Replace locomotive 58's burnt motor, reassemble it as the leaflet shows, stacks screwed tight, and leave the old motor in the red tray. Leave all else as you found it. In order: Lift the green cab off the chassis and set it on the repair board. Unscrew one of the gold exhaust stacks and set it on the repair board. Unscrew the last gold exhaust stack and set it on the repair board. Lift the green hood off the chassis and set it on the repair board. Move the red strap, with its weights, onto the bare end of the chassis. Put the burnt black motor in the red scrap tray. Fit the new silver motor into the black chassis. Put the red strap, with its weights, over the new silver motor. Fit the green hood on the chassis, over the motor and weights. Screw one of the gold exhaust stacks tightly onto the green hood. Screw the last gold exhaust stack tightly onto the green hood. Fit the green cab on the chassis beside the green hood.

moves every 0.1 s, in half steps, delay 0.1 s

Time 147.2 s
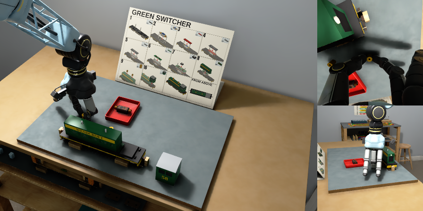C542 R444705466500600500428500570013t500479676i530620661m500515678r470621661e409559387

Rt500503499i500503497m500494497r500502498
Rt500506498i500499501m500489495r500498501
Rt500507497i500495504m500488495r500494504
Rt500508497i500493505r500493505
R498498499i500493505r500495503
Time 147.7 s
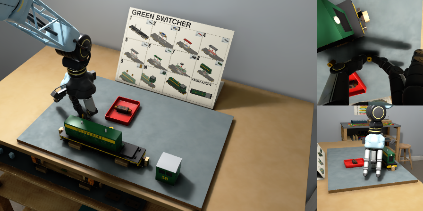C542 R444705466500600500428500570010t500480676i530617664m500513678r470613667e409559387

R498490499i500493505r500498501
R501480498500502500500i500492505r500501499
R502460492
R504444484500496500500
R505438475500462500500i500495503r500505497
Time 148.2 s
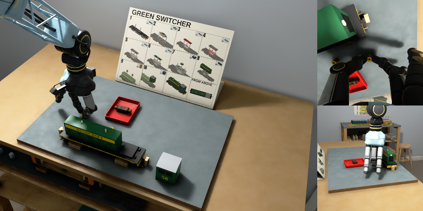C542 R444700465500600500429500570010t500480675i530605672m500513678r470603673e408557385

R506444469500428500500
R509450464500410500500i500495502
R508454461498406499500
R506458460498406499500
R507458463500406500500i500496502
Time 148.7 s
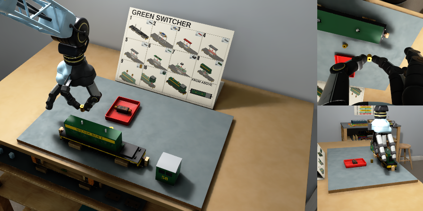C542 R446687456500600500401500512010t500480675i530599674m500513678r470608670e410550371

R508458461500408500500
R508460461500408500500
R508462461498410499500
R509464459498412499500
R509472455500416500500
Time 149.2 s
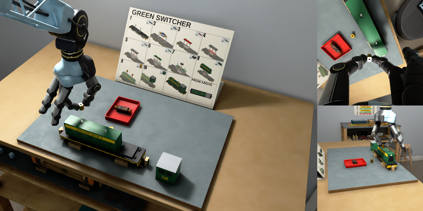C542 R448677447500600500423500436010t500480675i530596676m500513678r470608670e414546356

R509488455500426500500e522500444
R505512466500456500500e532512458
R503528483500484500500e539522476
R500530496e535524487
R501520498e524518493
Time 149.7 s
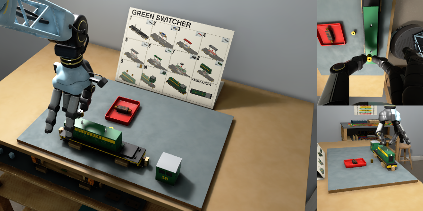C542 R449678438500600500457500410010t500480675i530595676m500513678r470608670e420547344

hold
hold
R500500500
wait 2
R500502496
R501504489e511506488
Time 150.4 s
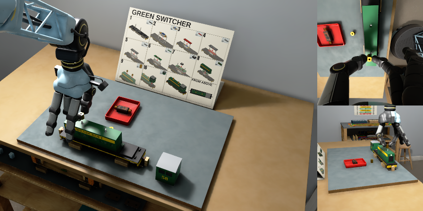C542 R449680438500600500456500410010t500480675i530595676m500513678r470608670e423549343

R501504489e513506484
Re508504490
hold
hold
hold
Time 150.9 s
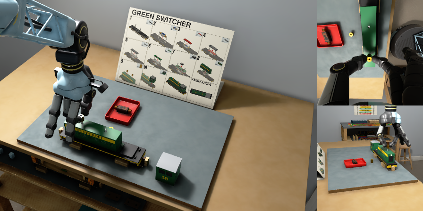C542 R449680437500600500456500410010t500480675i530595676m500513678r470608670e424550341

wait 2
R501498498
R501500498
R500502500
R500506500
R500506500
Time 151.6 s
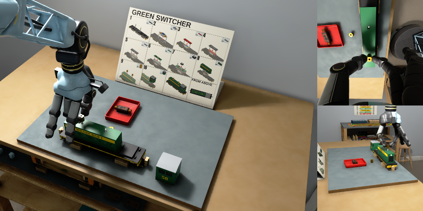C542 R450680437500600500456500410010t500480675i530595676m500513678r470608670e424550341

R500504500
R500504500
R500504500
R498506499
R498506499
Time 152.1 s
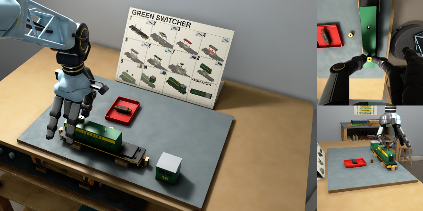C542 R450682437500600500456500410010t500480675i530595676m500513678r470608670e425550342

R500506500
R500506500
R500506500
hold
R500502500
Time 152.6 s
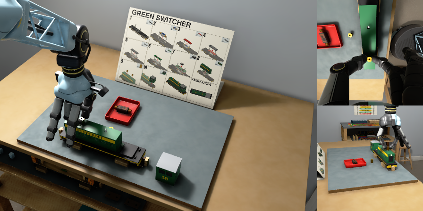C542 R450683437500600500456500410010t500480675i530595676m500513678r470608670e425551342

R500498500
hold
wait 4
R500500500500540500500
R498500499501580503500
R497500501501602503500
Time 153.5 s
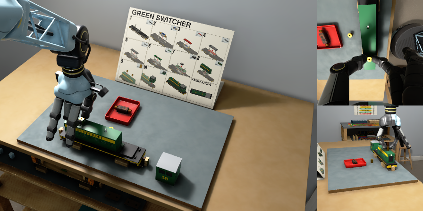C542 R450684437500600500449500414010t500480675i530595676m500513678r470608670e425551343

R497500501499604502500
R499500502500604500500
R499500502500604500500
R500500500500602500500
R501502503499602502500e470490529
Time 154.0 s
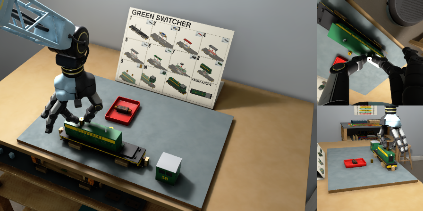C542 R449683437500600501401500488010t500480675i530595676m500513678r470608670e414545351

R501502503499602502500
R502502501500602500500
R502502501500602500500
R502502501500602500500
R502502501499602502500
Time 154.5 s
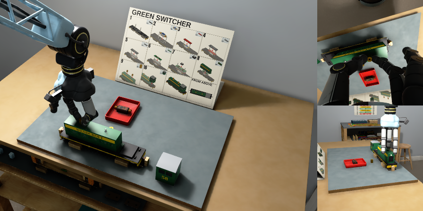C542 R449683438500600500429500571010t500481675i530595676m500514678r470608670e406542359

R502502501500602500500e476496526
R504502500500604500500
R504502500500604500500
R504504500500602500500
R505502498500602500500
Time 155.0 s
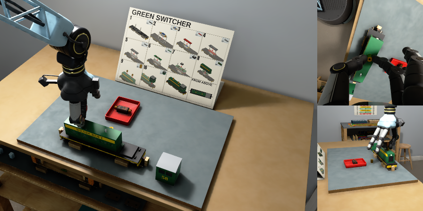C542 R449683438500600500513500599010t500481675i530595676m500514678r470608670e399540365

R506502497500602500500
R505504496500602500500
R505504496500602500500
R505504496500604500500e478502522
R505504496500604500500
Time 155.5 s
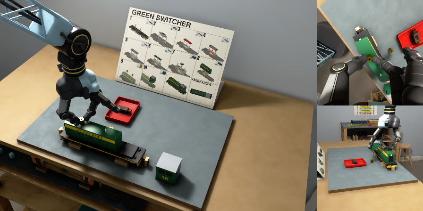C542 R450683438500600500586500552010t500481675i530595676m500514678r470608670e391540372

R506504494500602500500i500499500m500490497
R504504493500602500500
R502504492498602499500
R502504492498602499500
R501506494500602500500e477506524
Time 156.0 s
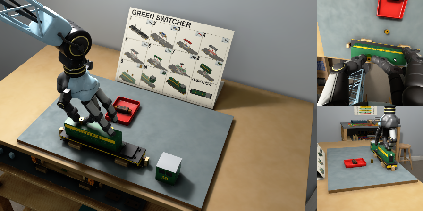C542 R450683438500600500593500464010t500479676i530594676m500512677r470608670e385540378

R501506494500604500500
R499506493500604500500t500509497m500493498
R499506493498602499500
R499506493498602499500
R501506494498602499500e475510529
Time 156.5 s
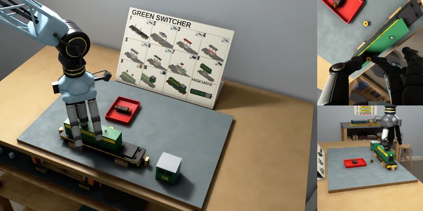C542 R450683437500600501529501404010t500478676i530594676m500512678r470608670e377541384

R501506494500604500500
R501506494500604500500
R500506496500604500500
R500506496497602501500
R500506496497576501500
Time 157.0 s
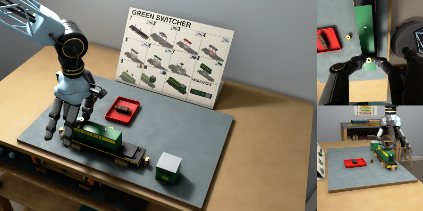C542 R449683437500600501442501419010t500479676i530594676m500512678r470608670e370544391

R502506497498538499500
hold
Rt500509497m500491496
hold
R500500500500500500500
hold
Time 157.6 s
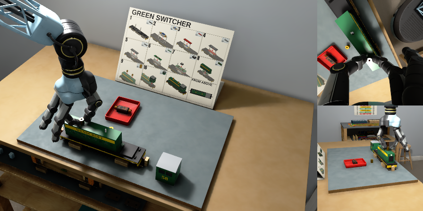C542 R449683438500600500417501444010t500480675i530594676m500514678r470608670e366546395

hold
hold
hold
R500500500
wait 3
R500502496t500505498m500492498
R499506493499496502500t500502499m500498499e496504507
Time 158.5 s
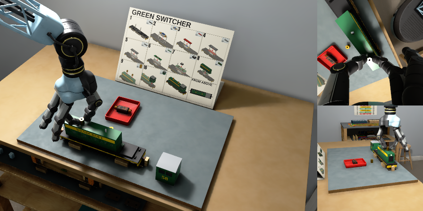C542 R449683438500600500417501444010t500481675i530594676m500514678r470608670e366546395

R499506493499488502500t500499500m500501500e497504505
R500504496500478500500
R500502496500448500500t500499500m500501500
R499500497500418500500m500502500
R498500499499400502500t500498500m500504500
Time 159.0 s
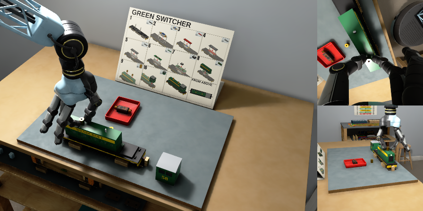C542 R449683437500600500428500430013t500478676i530594676m500515678r470608670e367546395

R497500501499394502500t500495500i500511494m500508500r500506496
R496500503500394500500t500495500i500517491r500507495
R497500501500394500500t500496499i500517491
R499500502500396500500i500516490r500510491
R502498501500398500500t500501500i500514489r500509492
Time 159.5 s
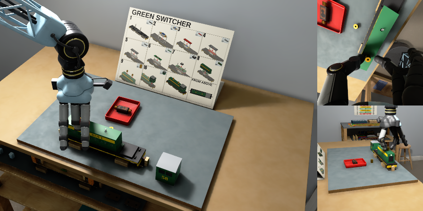C542 R449684437500600500511500401027t500472676i530609669m500522678r470614666e374543387

R501498503500398500500t500503500i500511491r500509492
R500498500499398502500i500508494
R499500502499398502500
R500500500502398501500r500506495
R500498500502400501500r500503497
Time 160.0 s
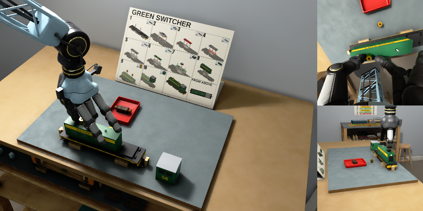C542 R449684437500600499585499447025t500474675i530625657m500523678r470619662e381541381

R500498500500402500500i500501499r500505496e533496470
R499500502500402500500
R500500500500402500500
R500500500500402500500i500502498
R500500500500402500500
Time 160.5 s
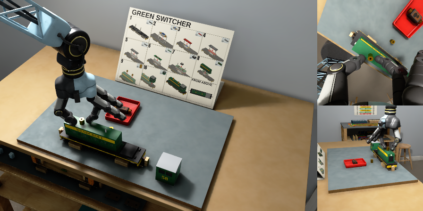C542 R449684437500600500595500532025t500475675i530623658m500523678r470624657e388540374

R500500500499402502500
R500498500499402502500
R499498502500402500500i500503497
R499500502500402500500
R500500500500402500500
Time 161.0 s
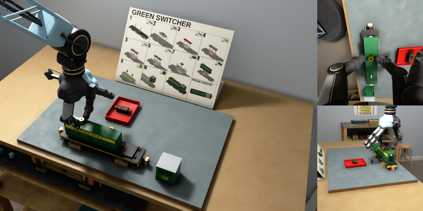C542 R449684437500600500536500593025t500475675i530623659m500523678r470624657e395540368

R502500501500402500500
R500498500500402500500
R500498500500400500500
R500498500500398500500
R500500500500398500500e535508469
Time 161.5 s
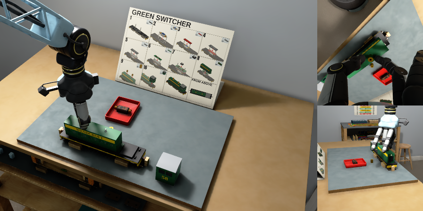C542 R449683437500600500452500588025t500475675i530622659m500523678r470624657e401541362

R500500500500398500500
R500500500501398498500
R501500503501398498500
R499498502500398500500
R502498501500398500500
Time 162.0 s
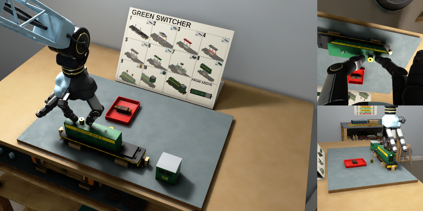C542 R449684437500600500401500516025t500475675i530622659m500523678r470624657e410543355

R500500500500398500500
R499500502501398498500
R499500502501398498500
R500500500500398500500e545524465
R500498500500404500500
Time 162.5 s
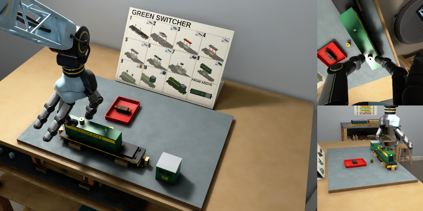C542 R450684438500600500427500432025t500475675i530622659m500523678r470624657e419547348

R502500501500438500500
R500500500501474498500
hold
hold
hold
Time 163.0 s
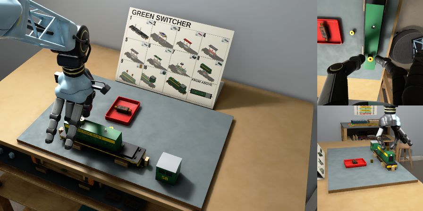C542 R450684437500600500466500406025t500475675i530622659m500523678r470624657e425551344

R500500500499502502500t500502500i500502498m500496500e507506495
R500498500500504500500t500504500m500495500e511508492
Rm500495500
Rt500504501m500495500
R497500501t500504501m500495500
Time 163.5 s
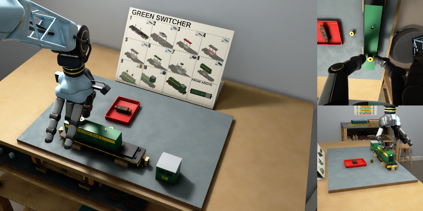C542 R450683437500600500464500407018t500478675i530621660m500519678r470624657e426551343

Rt500504500m500498500
Rt500505500m500500499
R499500502500506500500t500501499m500498499
R500500500499540502500t500503499i500502498m500493498r500499501
R498500499499578502500t500505497i500499501m500488496r500495504
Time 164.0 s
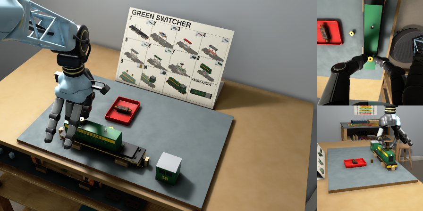C542 R450683437500600500463500407013t500481676i530621660m500518678r470624657e426551343

R498500499499598502500t500507497i500495504m500486495r500493506
R499500502500600500500t500507497i500492506r500493506
R500500500500600500500i500491507r500492506
R500500500500600500500i500492506r500492506
R500500500500600500500i500492505r500492506
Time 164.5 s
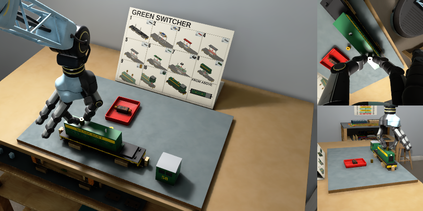C542 R450683437500600500408500461010t500482675i530614666m500515678r470617664e417546350

R502502501500600500500i500496502r500492505e470488525
R500500500500600500500i500499501r500492505
R501502498502600501500i500495502r500495503
R501502498500600500500i500494504r500495503
R503502499499600502500i500496502r500495502
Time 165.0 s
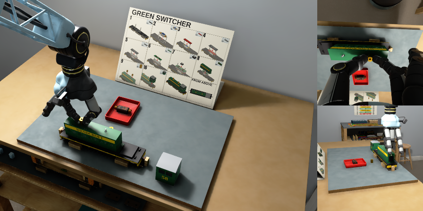C542 R449683437500600500412500547010t500482675i530607670m500515678r470605672e408542357

R503502499499600502500i500495502r500496502
R501502498500600500500i500498501r500497501
R501502498500600500500i500497502r500496502
R501502498500600500500t500506498i500496502
R502502497500600500500i500498501r500496502e477498521
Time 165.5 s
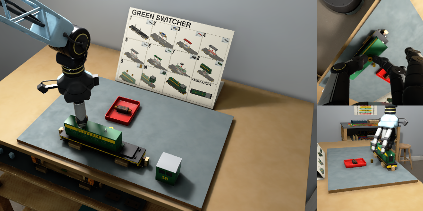C542 R449683438500600500481500598010t500482675i530601674m500515678r470599674e400540364

R502502497500600500500
R502504497499602502500i500499500r500498501
R502504497499602502500
R502504497500600500500
R502502497500600500500i500498501r500499500
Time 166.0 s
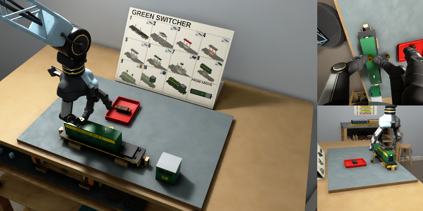C542 R449683438500600500571500571010t500482675i530596676m500515678r470595676e392540371

R500504496500600500500
R502504497497600501500e480502523
R501504494497600501500
R503504495500600500500
R500504496500600500500
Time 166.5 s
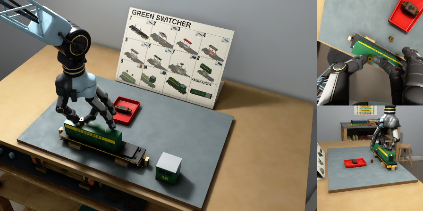C542 R450683438500600500600500499010t500481675i530595677m500514677r470594676e387540375

R500504496500600500500
R500504496500600500500
R500504496498600499500m500490497
R500506496498602499500
R501506498500602500500
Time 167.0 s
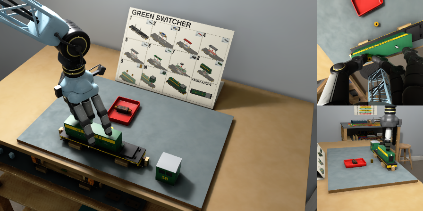C542 R450683438500600500555500416010t500481676i530595677m500514677r470594676e378541383

R500506496500600500500e478510527
R500506496499600502500
R500506496497600501500
R500506496498600499500
R500506496498600499500
